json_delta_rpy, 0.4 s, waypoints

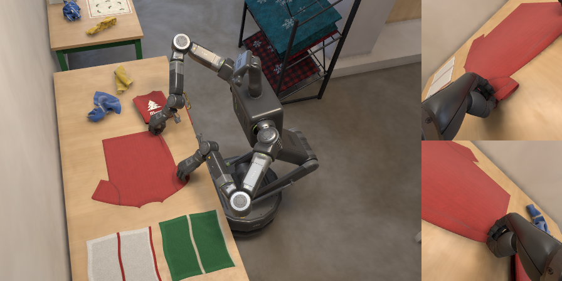R 507 -147 794, 0 0 -100, 100 1 0, 0, tips 17 46 119, 20 60 124, 4 58 123, -12 60 122, -28 62 109. L 432 145 794, 0 0 -100, -100 -1 0, 0, tips 16 -47 117, 20 -59 123, 4 -60 122, -12 -63 122, -28 -65 109. Base. Camera 712 1146 2383, -23 -58 -78, -95 30 6

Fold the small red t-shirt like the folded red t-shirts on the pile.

{"right": {"position": {"x": 3.2, "y": -0.3, "z": -0.8}, "rotation": {"roll": 0.0, "pitch": 0.1, "yaw": 0.0}, "thumb": {"thumb_x": 0.1, "thumb_y": 6.5, "thumb_z": -2.3}, "index": {"index_x": 0.0, "index_y": -9.5, "index_z": -3.0}, "middle": {"middle_x": 0.2, "middle_y": -1.9, "middle_z": -0.5}, "ring": {"ring_x": 0.0, "ring_y": -2.9, "ring_z": 0.0}, "little": {"little_x": 0.0, "little_y": -3.8, "little_z": 0.0}}, "left": {"position": {"x": 4.2, "y": 0.2, "z": -0.2}, "rotation": {"roll": 0.0, "pitch": 0.1, "yaw": 0.0}, "thumb": {"thumb_x": 1.5, "thumb_y": -6.7, "thumb_z": -1.5}, "index": {"index_x": -0.2, "index_y": 11.6, "index_z": -2.5}, "middle": {"middle_x": 0.0, "middle_y": 4.8, "middle_z": 0.0}, "ring": {"ring_x": 0.0, "ring_y": 6.3, "ring_z": 0.0}, "little": {"little_x": 0.0, "little_y": 6.4, "little_z": 0.0}}}
